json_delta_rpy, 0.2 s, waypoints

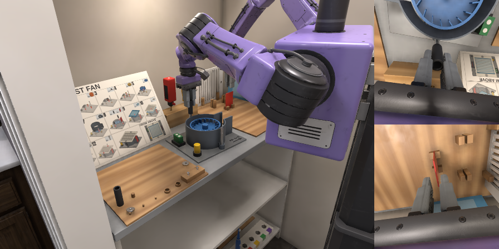R 489 -433 138, 1 -1 -100, 97 -26 1, 17. L 531 -121 140, 0 1 -100, 35 94 1, 19. Base. Camera -16 702 522, 51 -74 -44, -84 -55 -5

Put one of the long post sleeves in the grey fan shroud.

{"right": {"position": {"x": 0.2, "y": 0.0, "z": 0.3}}, "left": {"position": {"x": 0.2, "y": -0.4, "z": -4.8}, "grip": 0.00}}
